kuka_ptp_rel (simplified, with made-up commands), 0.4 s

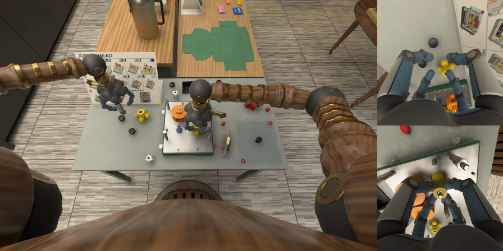R joints 39 61 -108 120 56 -91 -36, 475 -39 113, 0 0 -100, -53 85 0, 29, tips 0 -25 178, 25 0 178, 0 23 178, -23 0 178. L joints 64 84 -116 111 75 -68 -104, 582 356 128, 0 -1 -100, 90 44 0, 52, tips 0 36 179, 36 0 178, 0 -36 179, -36 0 179. Torso joints 463. Base. Head 0 64. Camera 99 2 886, 44 0 -90, 0 -100 0

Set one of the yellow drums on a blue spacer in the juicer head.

R: PTP_REL {A1 -0.02, A2 0.14, A3 0.26, A4 0.24, A5 0.25, A6 -0.24, A7 0.09}
R: GRIP(33.9)
R: SET_thumb({thumb_x 0.0, thumb_y -22.3, thumb_z 11.4})
R: SET_index({index_x 28.1, index_y 0.9, index_z 15.5})
R: SET_middle({middle_x 0.0, middle_y 28.4, middle_z 14.5})
R: SET_ring({ring_x -28.2, ring_y -0.2, ring_z 15.6})
